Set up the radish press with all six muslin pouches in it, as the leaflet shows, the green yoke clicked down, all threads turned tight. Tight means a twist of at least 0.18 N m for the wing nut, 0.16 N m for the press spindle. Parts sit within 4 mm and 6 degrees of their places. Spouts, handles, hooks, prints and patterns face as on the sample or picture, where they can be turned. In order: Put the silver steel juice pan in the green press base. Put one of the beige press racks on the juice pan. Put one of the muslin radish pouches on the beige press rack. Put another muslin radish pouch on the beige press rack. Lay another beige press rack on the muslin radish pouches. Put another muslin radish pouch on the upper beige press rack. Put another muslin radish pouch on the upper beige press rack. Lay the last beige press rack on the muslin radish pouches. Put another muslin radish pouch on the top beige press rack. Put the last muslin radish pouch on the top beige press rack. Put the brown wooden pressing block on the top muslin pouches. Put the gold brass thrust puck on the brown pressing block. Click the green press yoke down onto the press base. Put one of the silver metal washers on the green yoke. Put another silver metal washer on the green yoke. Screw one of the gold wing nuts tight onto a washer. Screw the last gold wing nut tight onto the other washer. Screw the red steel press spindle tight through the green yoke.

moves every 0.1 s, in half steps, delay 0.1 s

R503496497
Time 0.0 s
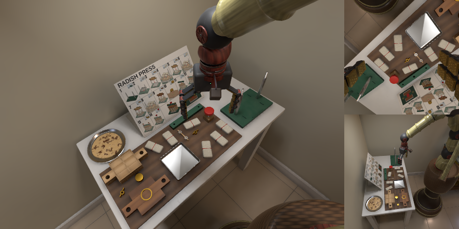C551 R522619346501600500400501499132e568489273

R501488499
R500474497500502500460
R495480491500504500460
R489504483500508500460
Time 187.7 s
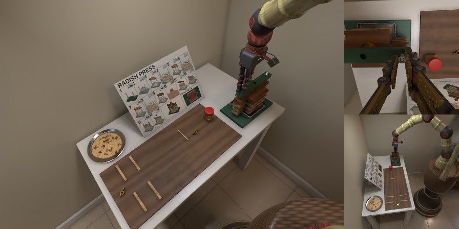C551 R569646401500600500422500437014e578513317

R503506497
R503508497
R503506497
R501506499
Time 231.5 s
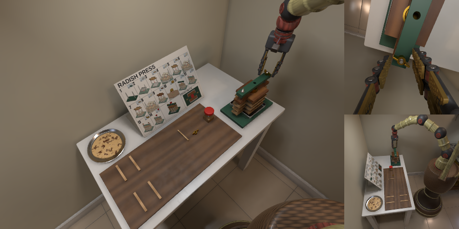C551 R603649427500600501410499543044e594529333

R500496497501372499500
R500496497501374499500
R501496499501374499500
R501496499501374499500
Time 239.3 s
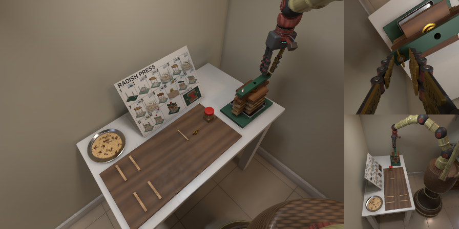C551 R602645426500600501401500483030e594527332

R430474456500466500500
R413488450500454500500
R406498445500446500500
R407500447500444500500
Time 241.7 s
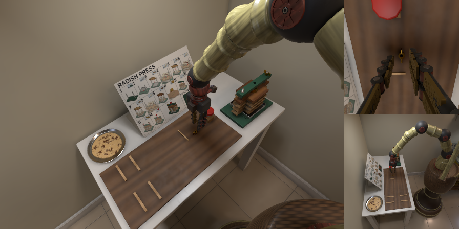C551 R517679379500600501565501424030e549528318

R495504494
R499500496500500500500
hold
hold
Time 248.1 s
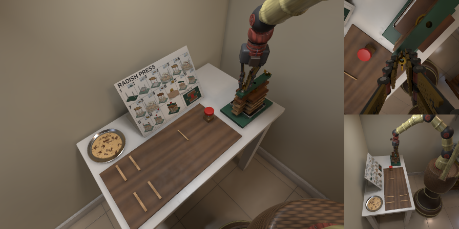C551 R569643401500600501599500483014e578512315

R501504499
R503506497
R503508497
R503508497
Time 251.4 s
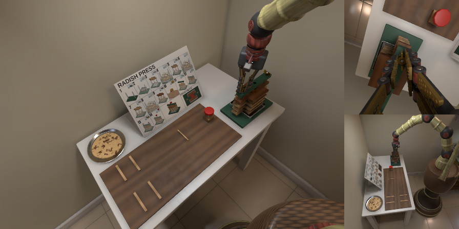C551 R569648401501600501416500554014e578514316

R500498494500626503500
R500498494499626501500
R500498494499626501500
R500498497500626503500
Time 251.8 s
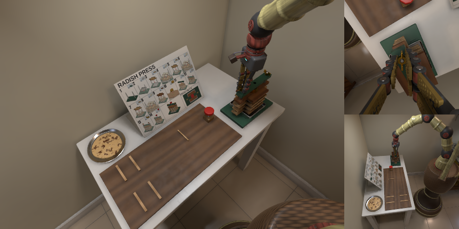C551 R569648401500600501489499599014e578514316

R500498497500624503500
R500498497500624503500
R500498497499622501500
R500498497499606501500
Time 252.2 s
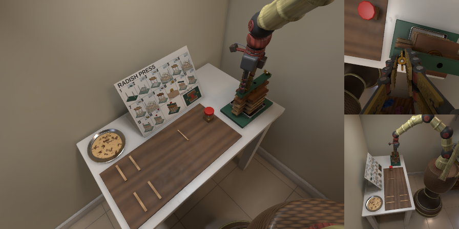C551 R569648401500600501569499572014e578514316

R500498497499582501530
R500498497500548503500
hold
hold
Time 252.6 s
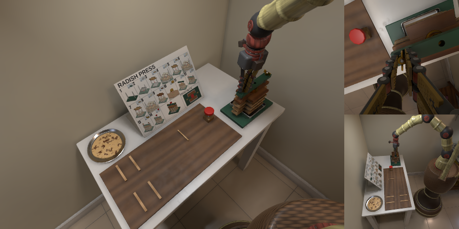C551 R569648401500600501595499531014e578514316

hold
hold
R503496500500500500500
hold
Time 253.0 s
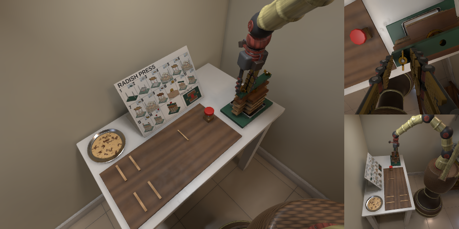C551 R568648401500600501595500531039e578514317

hold
hold
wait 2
R503496497500470500500
R502496496500438500500
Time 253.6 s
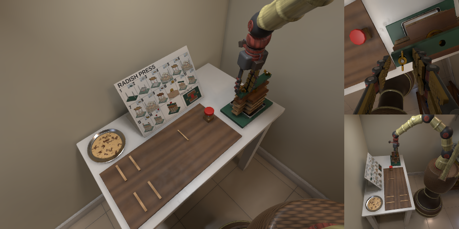C551 R569648401500600501595500532044e578514317

R502496496500406500500
R503496494501388499500
R504496496501376499500
R503496497501374499500
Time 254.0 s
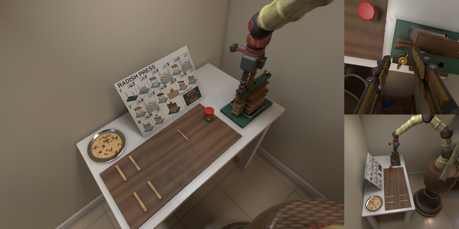C551 R569648401500600501554499584044e578514317

R503496500500374500500
R504496499500374500500
R504496499501372499500
R503496497501372499500
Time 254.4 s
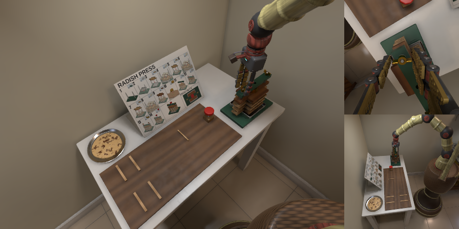C551 R569648401500600501468499595044e578514317

R503496497501374499500
R501496499500374500500
R503496500500374500500
R503498500501372499500
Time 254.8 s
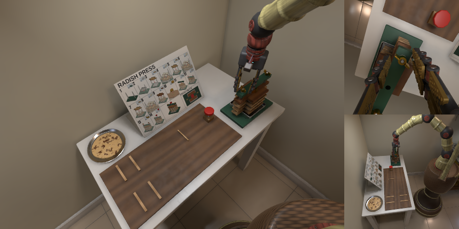C551 R569648401500600501406499534044e578514316

R503498497501372499500
R500496497501374499500
R501494499501374499500
R501496499501374499500
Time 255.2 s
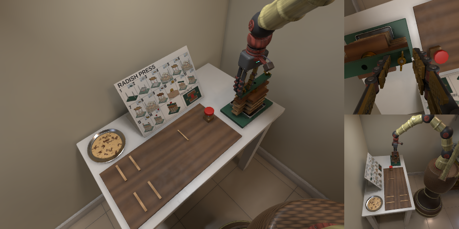C551 R569648401500600501414500449044e578514317

R501498499501374499500
R501498499501374499500
R501496499501372499500
R500496497500372500500
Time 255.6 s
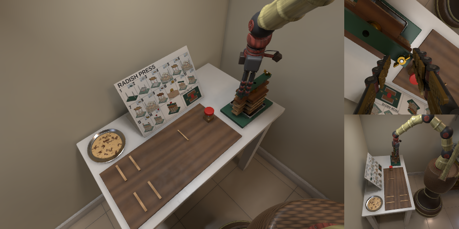C551 R569648401500600501486501401044e578514317

R500496497500374500500
R500498497501374499500
R503496497501374499500
R502496496501376499500
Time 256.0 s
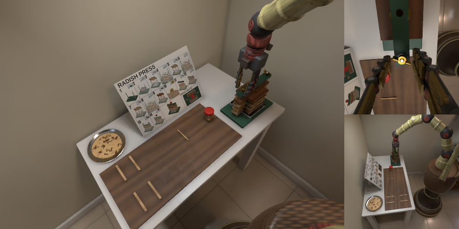C551 R569648401500600501568501427044e578514317

R502496496501394499500
R500498497500418500467
R501496499500452500500
hold
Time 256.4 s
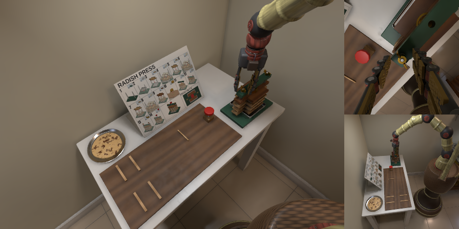C551 R569648401500600500599500487044e578514317

R503496497
hold
hold
hold
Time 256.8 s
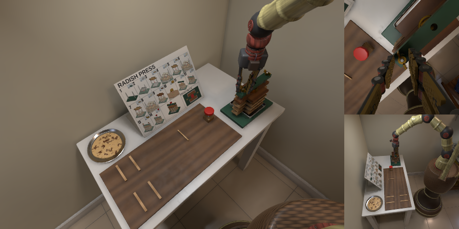C551 R569648401500600501599500490024e578514317

hold
hold
hold
hold
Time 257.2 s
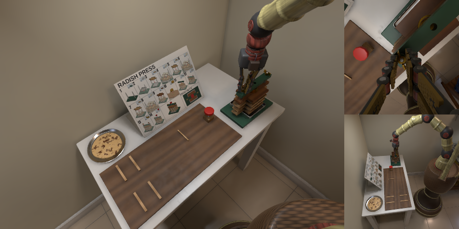C551 R569648401500600501599500490015e578514317

hold
R501496499501528501500
R501496499501562501500
R501496499500594503500
R501496499499612501500
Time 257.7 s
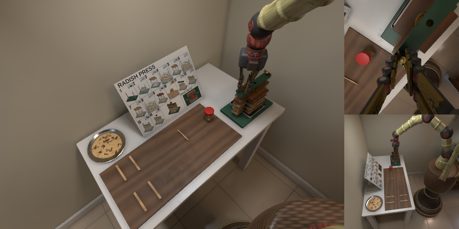C551 R569648401500600501596500471015e578514316

R503496500499624501500
R504496499499626501500
R504496499500628503500
R506496497500628500500
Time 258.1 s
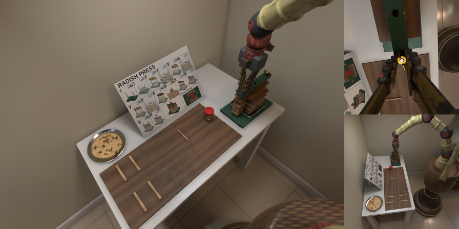C551 R569648401500600500543501410015e578514317

R504496496500626500500
R504496496499626501500
R504496496499626501500
R504496496499628501500
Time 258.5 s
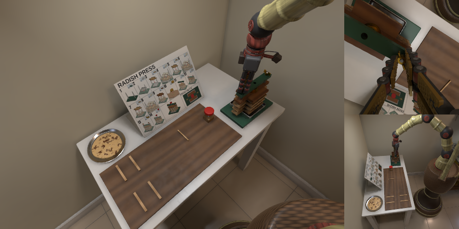C551 R569648401500600501457501410015e578514317

R503496494499626501500
R503496494499626501500
R503496494499626501500
R503496494499628501500
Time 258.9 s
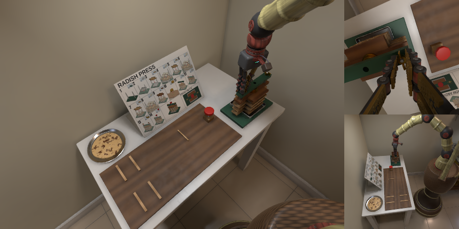C551 R569648401500600501403500477015e578514316

R503496494499628501500
R503496494499626501500
R502496493499626501500
R502496493500626503500
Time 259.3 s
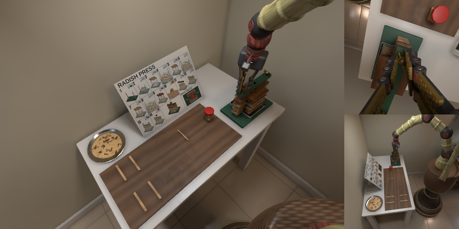C551 R569648401500600501421500561015e578514316

R502496493500628503500
R500496494499628501500
R500496494499626501500
R502496496499626501500
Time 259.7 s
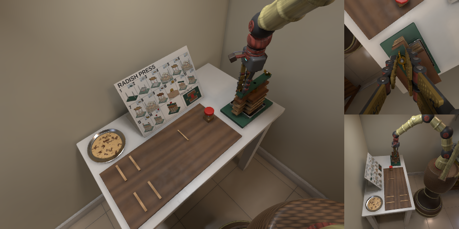C551 R569648401500600501498499600015e578514316

R502496496500626503500
R502496496499624501500
R502496496499608501500
R502496496499584501529
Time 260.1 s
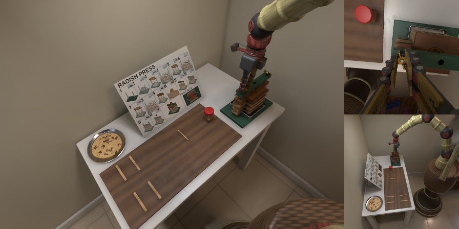C551 R569648401500600501575499566015e578514316

R502496496499548501500
hold
hold
hold
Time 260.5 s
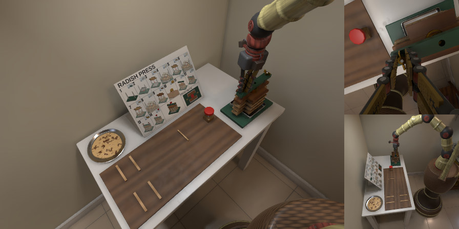C551 R569648401500600501595500531017e578514316

hold
hold
hold
hold
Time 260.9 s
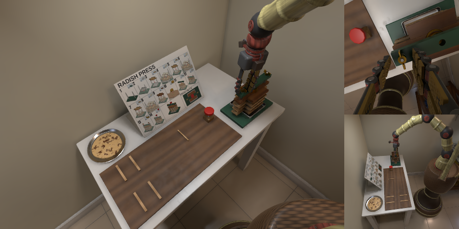C551 R569648401500600500595500532044e578514317

hold
R503496497500472500500
R503496497500440500500
R501498499503406500500
